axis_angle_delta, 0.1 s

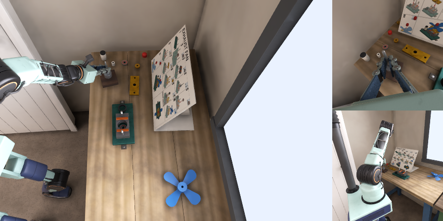R 350 591 103, 37 68 -63, 88 -48 0, 10. Base. Camera 657 -104 1058, 1 48 -88, 99 13 8

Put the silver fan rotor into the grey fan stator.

position: 0.1 -1.3 3.4; rotation: 0.00 0.00 -1.00 1.0; gripper: 0.1
base: 0.0 0.0 0.0
